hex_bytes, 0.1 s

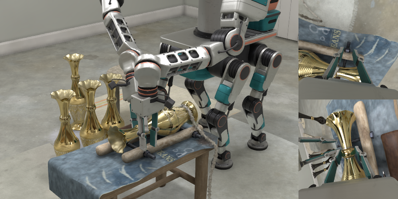R -35 782 1573, 11 77 -63, -51 59 63, 49. L -7 787 1482, 0 100 0, -74 0 -67, 34. Camera 1152, 0 39 92, 100 0 0

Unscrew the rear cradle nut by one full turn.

800800800800800800C068087FD84E800800800C87
